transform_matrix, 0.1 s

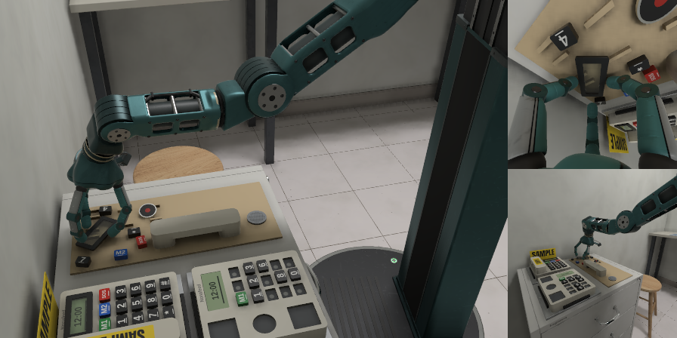R 681 170 35, 15 31 -94, -59 79 17, 51, tips 0 -34 153, 29 17 153, -29 17 153. Base. Camera 411 914 696, -4 -81 -58, -100 5 0
matrix: -0.793 -0.591 0.148 0.681 -0.529 0.789 0.312 0.170 -0.302 0.169 -0.938 0.035; gripper: 0.051; thumb: 0.000 -0.034 0.153; index: 0.029 0.017 0.153; middle: -0.029 0.017 0.153
base: 0.000 0.000 0.000

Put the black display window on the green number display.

gripper: 0.039; thumb: 0.000 -0.027 0.153; index: 0.024 0.014 0.153; middle: -0.024 0.014 0.153
